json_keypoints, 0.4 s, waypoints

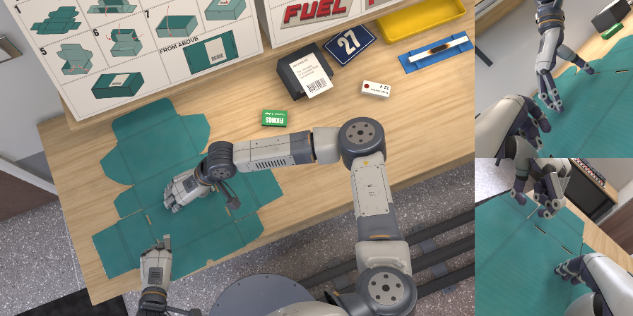R 470 -7 24, 0 0 -100, 5 100 0, 96, tips 15 -12 123, 21 106 124, 4 106 125, -13 107 122, -28 104 102. L 375 113 35, 37 -19 -91, -78 46 -41, 21, tips 16 -22 106, 17 -74 107, 6 -44 73, -10 -40 65, -22 -40 59. Base. Camera 220 -25 1332, 22 -11 -97, -48 -87 -1
{"right": {"points": [470.5, -7.2, 144.1, 467.1, -65.0, 24.1, 473.1, 50.9, 24.2], "thumb": [14.8, -12.2, 122.7], "index": [21.1, 105.7, 124.2], "middle": [4.0, 106.4, 125.3], "ring": [-12.5, 106.7, 121.6], "little": [-28.1, 104.4, 102.2]}, "left": {"points": [331.1, 136.5, 144.0, 359.1, 122.8, 26.3, 391.3, 103.6, 43.4], "thumb": [16.4, -22.3, 105.9], "index": [16.6, -73.5, 106.6], "middle": [6.0, -43.5, 73.2], "ring": [-9.8, -40.0, 65.2], "little": [-21.5, -39.6, 59.0]}, "base": [0.0, 0.0, 0.000]}

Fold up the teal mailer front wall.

{"right": {"points": [470.0, -8.0, 143.1, 466.7, -65.5, 22.9, 472.7, 50.4, 23.3], "thumb": [15.7, -11.5, 122.7], "index": [21.1, 105.6, 124.2], "middle": [3.9, 106.3, 125.3], "ring": [-12.6, 106.7, 121.6], "little": [-28.1, 104.3, 102.2]}, "left": {"points": [258.5, 113.9, 127.9, 296.3, 99.0, 12.8, 332.1, 85.0, 35.0], "thumb": [16.6, -19.6, 106.8], "index": [16.6, -74.7, 107.6], "middle": [6.0, -43.5, 74.2], "ring": [-9.8, -40.0, 66.2], "little": [-20.7, -38.8, 59.5]}, "base": [0.0, 0.4, 0.001]}
